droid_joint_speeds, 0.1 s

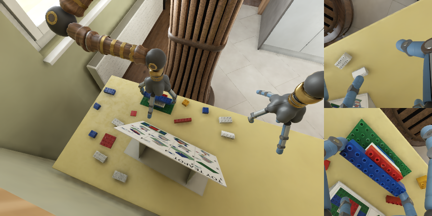R joints 47 62 -123 130 48 -86 3, 382 -83 763, 1 0 -100, 1 100 0, 152, tips 0 -89 178, 116 0 177, 0 83 178, -123 0 175. L joints 87 99 -134 135 63 -53 -16, 358 449 827, 0 0 -100, -35 94 0, 106, tips 0 62 179, 146 0 158, 0 -63 179, -146 0 157. Torso joints 353. Base. Camera 785 94 1493, -43 -16 -89, -35 94 0

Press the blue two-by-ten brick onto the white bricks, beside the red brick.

[-0.01, 0.04, 0.09, 0.10, 0.08, -0.09, 0.04, 0.30, 0.000, 0.000, 0.000, 0.000, 0.000, 0.000, 0.000, 0.000, 0.000, 0.000, 0.000, 0.000, 0.00, 0.00, 0.00, 0.00, -0.01, 0.00, 0.00, 0.46, 0.000, 0.000, 0.000, 0.000, 0.000, 0.000, 0.000, 0.000, 0.000, 0.000, 0.000, 0.000, 0.000, 0.000, 0.000, 0.00]
